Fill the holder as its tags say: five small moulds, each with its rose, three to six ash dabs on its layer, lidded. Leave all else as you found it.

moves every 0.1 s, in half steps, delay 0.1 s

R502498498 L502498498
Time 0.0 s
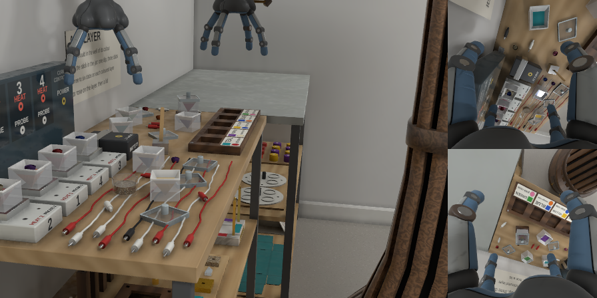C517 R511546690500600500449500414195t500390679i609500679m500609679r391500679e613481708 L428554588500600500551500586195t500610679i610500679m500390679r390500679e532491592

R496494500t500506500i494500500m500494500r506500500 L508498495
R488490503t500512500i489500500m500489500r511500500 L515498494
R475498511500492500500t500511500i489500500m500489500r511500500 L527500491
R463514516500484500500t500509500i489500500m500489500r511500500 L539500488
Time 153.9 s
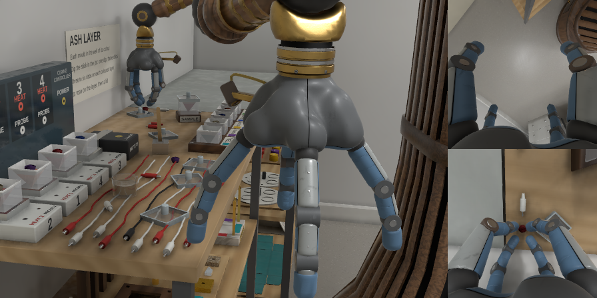C517 R438596713500600500423500436029t500476679i524500678m500524678r476500678e531478700 L522569393500600500503500600195t500610679i610500679m500390679r390500679e502510494

R504516498t500504500i496500500m500493500r504500500
R504504500t500504500m500491500
R502498500t500504500i496500500m500496500r504500500
Rt500504500i496500500m500496500r504500500
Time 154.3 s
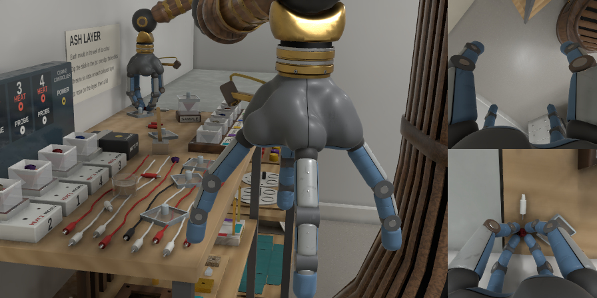C517 R438599714500600500423500436019t500480679i520500679m500518679r480500679e530481698 L522569393500600500503500600195t500610679i610500679m500390679r390500679e502510494

Rt500499500i496500500m500500501r504500500
Rt500501499i499500499m500498499r501500499
R502496498t500504498i495500497m500494497r505500497
R504482496e494486503
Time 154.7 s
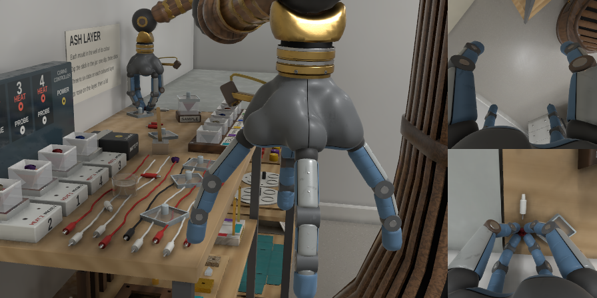C517 R438599714500600500423500436017t500480679i518500679m500517679r482500679e530481698 L522569393500600500503500600195t500610679i610500679m500390679r390500679e502510494

R507462489
R517444472m500495497
R527438451
R537444432500502500500
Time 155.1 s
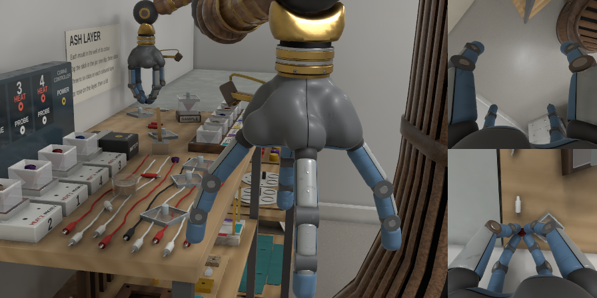C517 R440590709500600500423500436015t500482679i518500678m500516678r482500678e534476703 L521569393500600500503500600195t500610679i610500679m500390679r390500679e502510494

R543456417e525470528
R547468409e520474520
R546474407498502498500e518484514
R548480406e511492509
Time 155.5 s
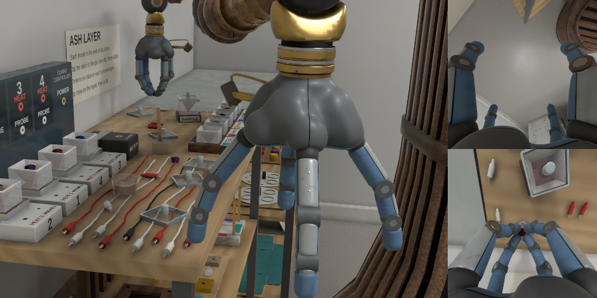C517 R449582691499600501423500437015t500482678i518500678m500516678r482500678e542468710 L522569393500600500503500600195t500610679i610500679m500390679r390500679e502510494

R550484406498502498500e509498505
R550488404e504500502
R550492406500504498500e498504498
R548494406e493508495
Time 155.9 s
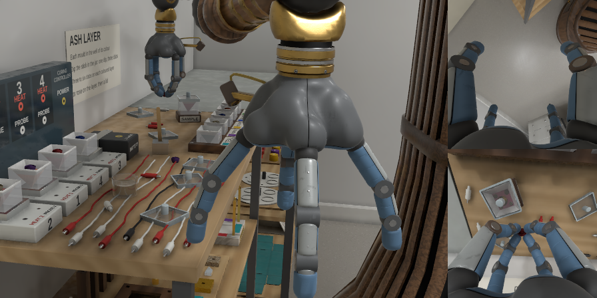C517 R460579671500600501421500438014t500482678i518500678m500516678r482500678e546466713 L522569393500600500503500600195t500610679i610500679m500390679r390500679e502510494

R546496407498502500500e491510493
R548498406498502500500
R550500406
R550500406500502498500
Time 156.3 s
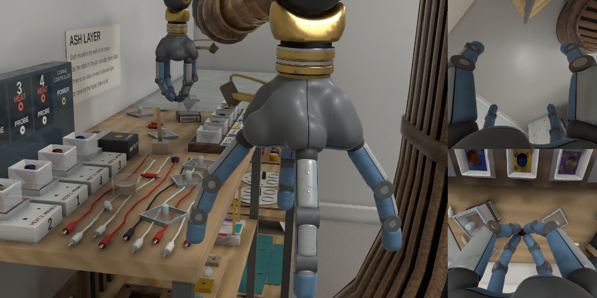C517 R470578650499600501420500440014t500482678i518500678m500516678r482500678e545468712 L522569393500600500503500600195t500610679i610500679m500390679r390500679e502510494

R548502406e474524479
R548504406500502500500e471526475
R548504406498502500500e473532473
R548506406498502498500e471536469
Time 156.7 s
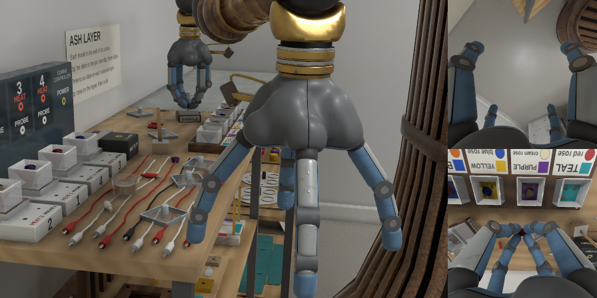C517 R481579629500600501419500441014t500482678i518500678m500516678r482500678e541473708 L521569393500600500503500600195t500610679i610500679m500390679r390500679e502510494

R549508408e468538463
R547510413500502500500e468540459
R543512417t500503498i496501498m500497499r504501498
R533518436
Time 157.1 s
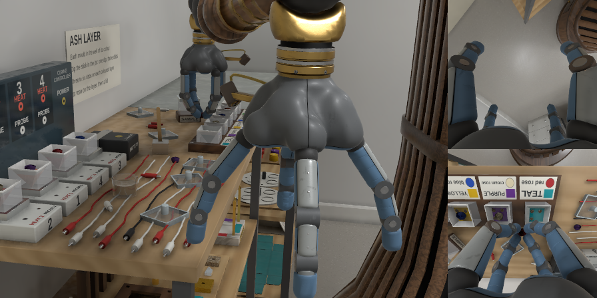C517 R491581609500600500418500443014t500482678i518500678m500516678r482500678e535482700 L522569393500600500503500600195t500610679i610500679m500390679r390500679e502510494

R524524459
R514528480
R506528495m500495498
R502518500
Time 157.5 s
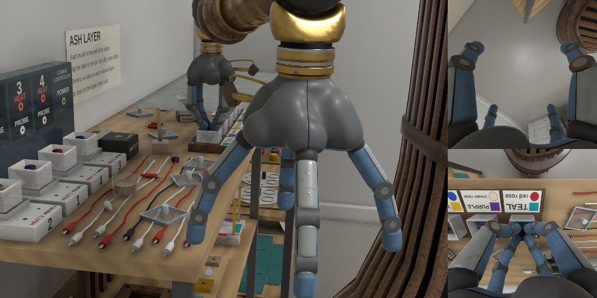C517 R495587601500600500418500443015t500482678i518501678m500517679r483500678e532489694 L521569393500600500503500600195t500610679i610500679m500390679r390500679e502510494

R500506500t500502499i497500498m500496498r503500498
Rt500501499i499500499m500499499r501500499
R502496500t500499500i501500500m500501500r499500500
R502492502t500499500i502500500m500502500r499500500
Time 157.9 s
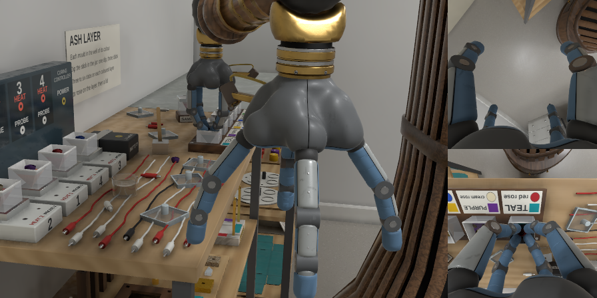C517 R495589601500600500418500443015t500482678i518500678m500517679r482500678e532490694 L522569393500600500503500600195t500610679i610500679m500390679r390500679e502510494

R502490502t500498500i502500500m500502500r498500500
R502492500t500497500i503500500m500503500r497500500
Rt500496500i503500500m500504500r496500500
Ri503500500m500505500
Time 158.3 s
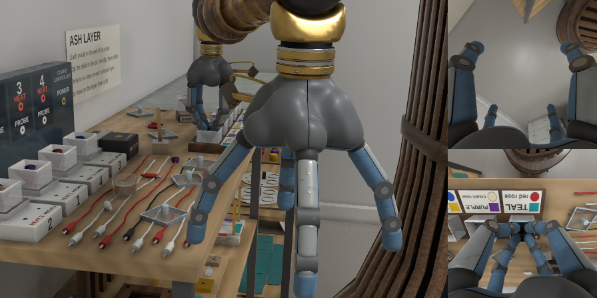C517 R495587601500600500418500443021t500479678i521500678m500519679r480500678e532489694 L522569393500600500503500600195t500610679i610500679m500390679r390500679e502510494

Rt500498501i503500501r497500501
R502496500
R502482496t500499501
R501468488500498500500
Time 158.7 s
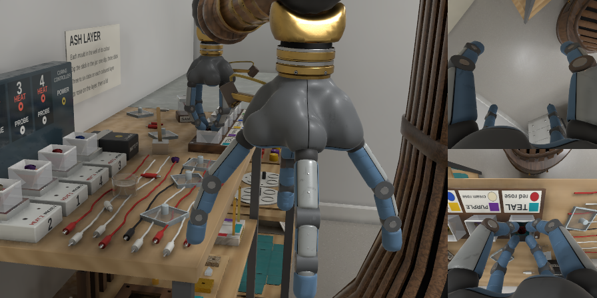C517 R495587601500600500418500443027t500476679i523500679m500523679r477500679e532489694 L522569393500600500503500600195t500610679i610500679m500390679r390500679e502510494

R496468462500488500500t500501500i499500500m500499500r501500500e461486476
R493474436500478500500e439490454
R492484426500470500500
R490494427500464500500
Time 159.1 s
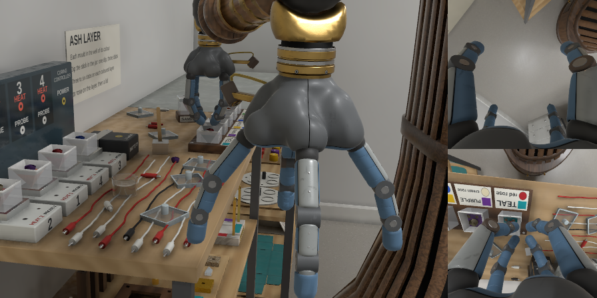C517 R493580591500600500426500433026t500477679i523500679m500523679r477500679e524487689 L522569393500600500503500600195t500610679i610500679m500390679r390500679e502510494

R493498430500462500500
R495500434500464500500
R494502440498464500500
R494504442498462500500e456488444
